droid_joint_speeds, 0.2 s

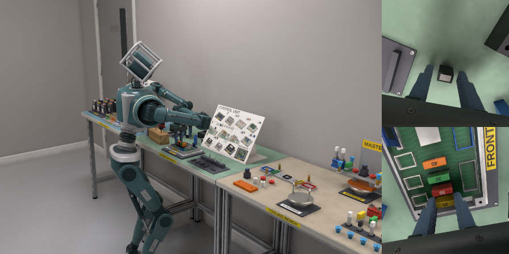R joints 76 11 -92 116 -104 92 -3, 290 29 55, 0 0 -100, -95 -31 0, 28. L joints 89 54 -107 110 -97 74 -93, 417 238 25, 0 0 -100, 49 -87 0, 39. Torso joints 405. Base. Camera -421 -2356 880, 30 91 -28, 95 -32 0

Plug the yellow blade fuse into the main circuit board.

[-0.01, 0.00, 0.00, 0.00, 0.00, 0.00, 0.00, 0.61, 0.00, 0.00, 0.00, 0.00, 0.00, 0.00, 0.00, 0.88, 0.000, 0.000, 0.000, 0.00]
